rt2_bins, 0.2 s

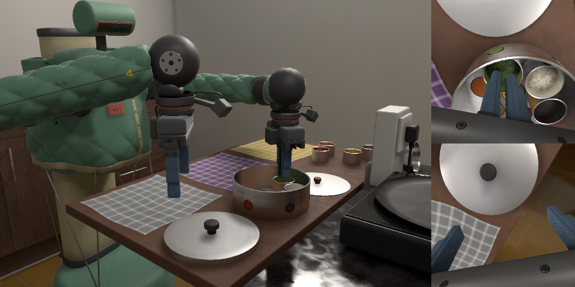R 789 -471 913, 0 0 -100, 50 -87 0, 110. L 867 -165 843, 0 0 -100, 76 -65 0, 8. Base. Camera 1189 -959 1146, -53 81 -26, 84 54 -2

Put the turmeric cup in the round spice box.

0 128 128 128 128 128 128 0 130 137 150 128 128 124 234 128 128 128
